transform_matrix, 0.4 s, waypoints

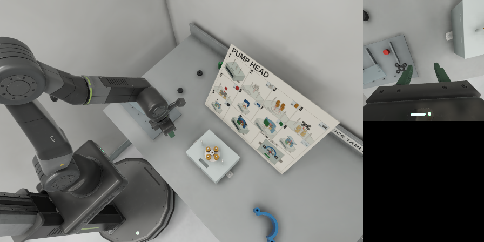R 437 -117 82, 0 -1 -100, -19 -98 0, 57. Camera 347 -483 941, 16 37 -91, 72 -68 -15
matrix: 0.982 -0.191 0.002 0.437 -0.191 -0.982 -0.005 -0.117 0.003 0.005 -1.000 0.082; gripper: 0.057

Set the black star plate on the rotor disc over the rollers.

matrix: 0.963 -0.271 -0.001 0.423 -0.271 -0.963 0.002 -0.031 -0.002 -0.002 -1.000 0.054; gripper: 0.056
